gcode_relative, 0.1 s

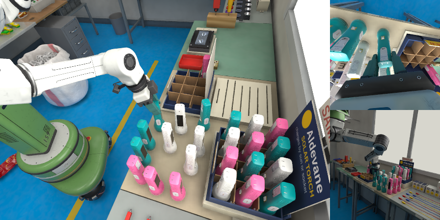R 723 -186 120, 31 0 -95, 1 100 0, 38. Base. Camera 786 -618 630, -5 63 -78, 99 -6 -11

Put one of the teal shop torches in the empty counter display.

G91 G1 X0.1 Y1.2 Z6.4 A0.0 B0.0 C0.0 S28.1
